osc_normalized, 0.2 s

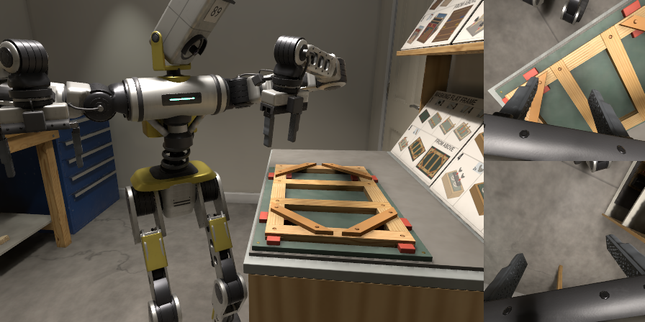R 309 -348 1046, 0 0 -100, 0 100 0, 110. L 384 163 1053, -14 -2 -99, -17 99 0, 70. Base. Camera 1043 -270 1234, -86 42 -29, 45 89 -2

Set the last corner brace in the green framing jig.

done
